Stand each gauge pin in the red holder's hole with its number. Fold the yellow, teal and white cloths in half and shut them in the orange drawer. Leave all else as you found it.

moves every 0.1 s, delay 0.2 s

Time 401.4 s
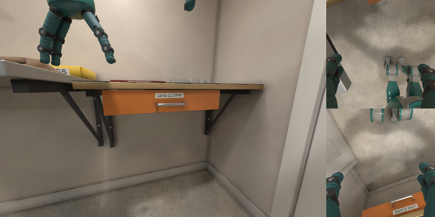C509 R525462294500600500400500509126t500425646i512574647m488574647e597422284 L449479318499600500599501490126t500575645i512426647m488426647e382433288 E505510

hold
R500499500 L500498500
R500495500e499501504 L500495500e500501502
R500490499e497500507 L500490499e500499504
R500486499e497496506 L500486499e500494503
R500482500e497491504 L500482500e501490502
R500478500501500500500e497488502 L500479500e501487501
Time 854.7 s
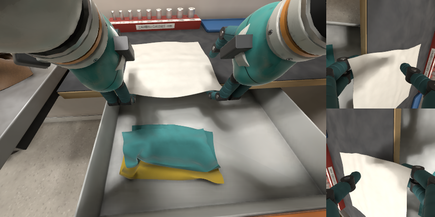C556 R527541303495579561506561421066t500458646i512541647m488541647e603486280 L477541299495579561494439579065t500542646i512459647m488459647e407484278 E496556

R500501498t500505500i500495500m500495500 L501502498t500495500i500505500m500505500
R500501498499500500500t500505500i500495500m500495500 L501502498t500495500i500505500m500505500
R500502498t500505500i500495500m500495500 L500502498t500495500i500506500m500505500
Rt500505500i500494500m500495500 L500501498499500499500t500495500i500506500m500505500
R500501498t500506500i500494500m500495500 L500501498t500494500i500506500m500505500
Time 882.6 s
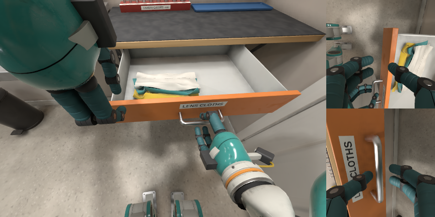C556 R526572286494553584504585447026t500479646i512522647m488522647e593516269 L478539282499598521494479598024t500521645i512480646m488480646e405477281 E496556

Rt500506500i500495500m500495500
Rt500501500i500495500m500495500
Ri500495500m500495500
Ri500495500m500495500
Rt500500499i500495500m500495500
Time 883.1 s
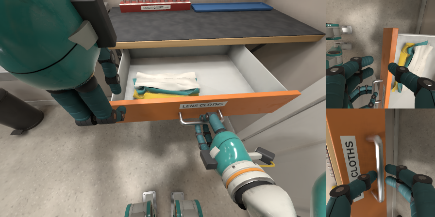C556 R526571286494553584504585447012t500486646i512515647m488515647e593516269 L478539282499598521494479598024t500521645i512480646m488480646e405477281 E496556

Ri500495500m500494500
Rt500503499i500499499m500499499
Rt500509497i500495498m500495498
Rt500515494i500491495m500491495
Rt500518492i500487494m500488494
hold
R500500500m500488495
R500500503
R500500507
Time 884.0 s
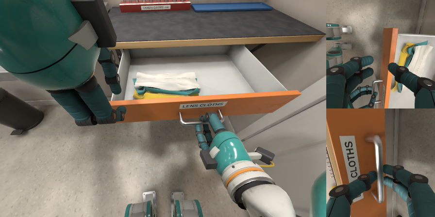C556 R526571286494553584504585447007t500486645i512510646m488510646e593516269 L478539282499598521494479598024t500521645i512480646m488480646e405477281 E496556

R499500512
R499500517
R499500520
R499500521
R499500521
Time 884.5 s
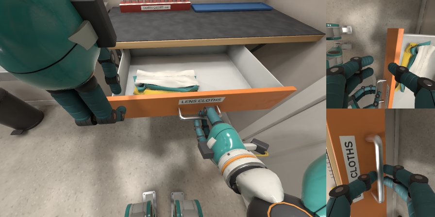C556 R526571291494554584504584447006t500487645i512510646m488510646e594514270 L478539282498598521494479598024t500521645i512480646m488480646e405477281 E496556

R499500522
R499500523
R499500522
R499500522
R499500522
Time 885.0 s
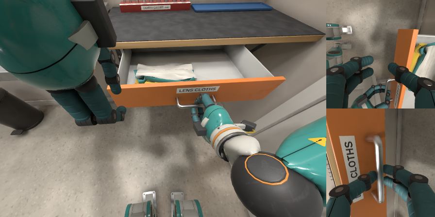C556 R525572302494554584504584447006t500487645i512510646m488510646e594510274 L478539282498598521494479598024t500521645i512480646m488480646e405477281 E496556

R499500522
R499499522
R499499522
R499500522
R499500522
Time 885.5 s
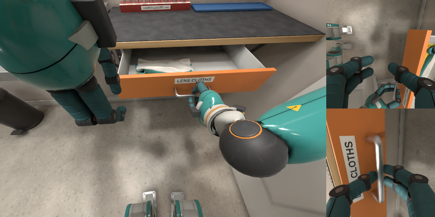C556 R524571312494554584504584447006t500487645i512510646m488510646e594507277 L478539282498598521494479598024t500521645i512480646m488480646e405477281 E496556

R499499522
R499499522
R499500522
R499500522
R499499522
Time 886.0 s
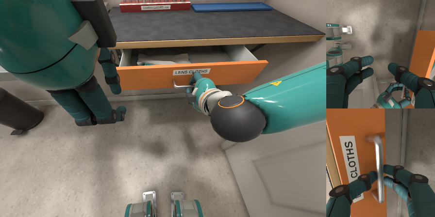C556 R523572324494554584504584447006t500487645i512510646m488510646e593504279 L478539282498598521494479598024t500521645i512480646m488480646e405477281 E496556

R499499522
R499499522
R499499522
R499500523
R499500522
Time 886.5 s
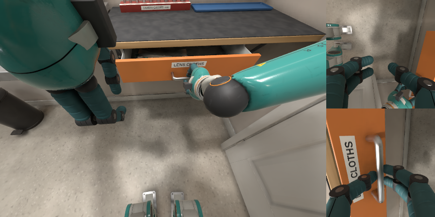C556 R522572334494554584504584447006t500487645i512510646m488510646e591502282 L478539282498598521494479598024t500521645i512480646m488480646e405477281 E496556

R499499521
R499499518
R500499516
R500499511
R500499508
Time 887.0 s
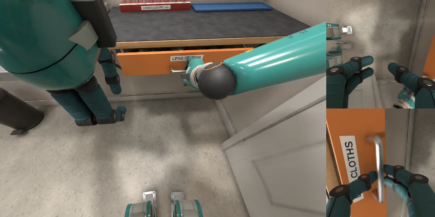C556 R522572344494554584505584447006t500487645i512510646m488510646e588500284 L478539282498598521494479598024t500521645i512480646m488480646e405477281 E496556

hold
hold
hold
R501500503
R501500504
R500499505
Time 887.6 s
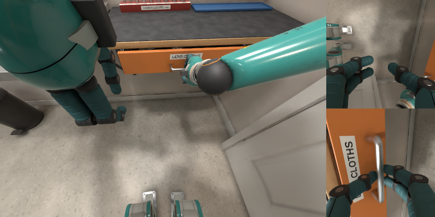C556 R521572347494554584504584447006t500487645i512510646m488510646e587500284 L478539282499598521494479598024t500521645i512480646m488480646e405477281 E496556

R500499506
R500499506
R501499506
R501499506
R500499506
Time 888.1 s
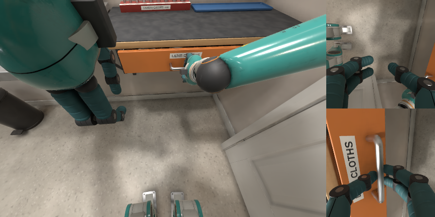C556 R521572349494554584504584447006t500487645i512510646m488510646e587499285 L478539282499598521494479598024t500521645i512480646m488480646e405477281 E496556

R500499506501501500500
R501500506
R501500505
R501499505
R501499506500500500500
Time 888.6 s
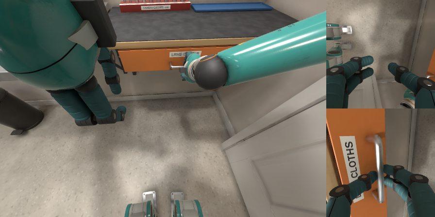C556 R521572351494553585504585447006t500487645i512510646m488510646e586500285 L478539282498598521494479598024t500521645i512480646m488480646e405477281 E496556

R501499506
R501499506
R501500505
R501500505
R501499506
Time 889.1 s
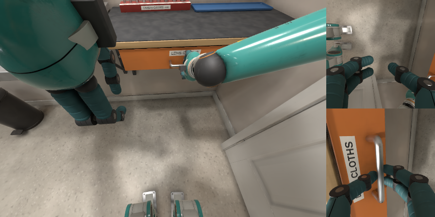C556 R521571353494553584504585447006t500487645i512510646m488510647e585499286 L478539282499598521494479598024t500521645i512480646m488480646e405477281 E496556

R501499507
R501499508
Rt500512495i500486494m500486494
Ri500487495
Ri500488495m500489495
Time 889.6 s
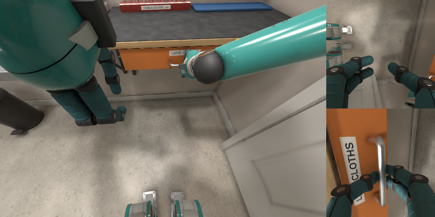C556 R521572356494553584504585447000t500493643i512509646m488508646e584499286 L478539282499598521494479598024t500521645i512480646m488480646e405477281 E496556

hold
hold
R500500500t500507497
hold
hold
R500498498t500507497m500491496
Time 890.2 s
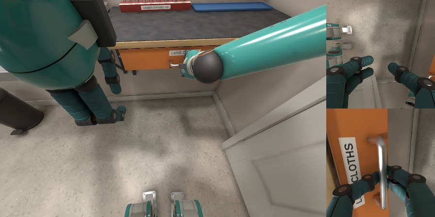C556 R521572357494553584504585447000t500495642i512505645m488505645e584499286 L478539282499598521494479598024t500521645i512480646m488480646e405477281 E496556

Rt500504499i500494498m500495498
Rt500501500i500499500m500499500
Rt500499500i500501500m500501500
Rt500497500i500502500m500502500
Rt500496499i500503499m500503499
Rt500493500i500507499m500508499
Rt500486502i500516500m500516500
Rt500487503i500518501m500518501
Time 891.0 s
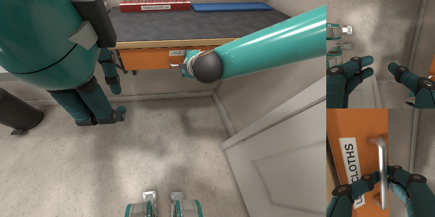C556 R521572357494553585504585447000t500493643i512508646m488507645e584499286 L478539282499598521494479598024t500521645i512480646m488480646e405477281 E496556

Rt500490502i500512501m500511501
Rt500494501i500504501m500504501
hold
hold
Ri500499500
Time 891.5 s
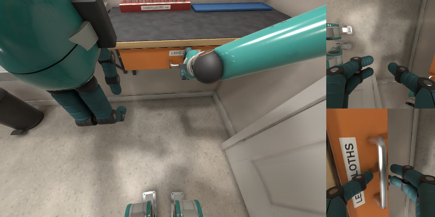C556 R521572356494553584504585447030t500477645i512524646m488524646e584499286 L478539282499598521494479598024t500521645i512480646m488480646e405477281 E496556

R499498500
R499497499
hold
R500499499
hold
hold
